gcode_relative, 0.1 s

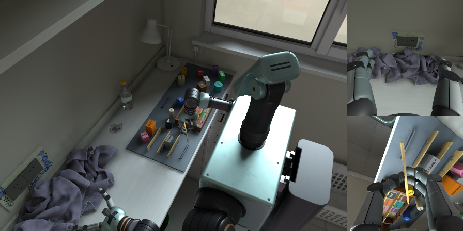R 373 -350 130, 7 4 -100, 86 50 9, 0, tips 0 -7 144, 12 7 146, -12 8 146. L 481 247 316, 98 0 -19, 0 -100 0, 126, tips 0 75 145, 12 -74 147, -12 -74 147. Base. Camera 47 453 1210, 30 -60 -74, -90 -43 -1

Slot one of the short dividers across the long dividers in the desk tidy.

T1 G91 G1 X4.1 Y-19.4 Z0.9 A0.0 B0.1 C8.2 S0.4
T2 G91 G1 X0.0 Y-0.4 Z0.1
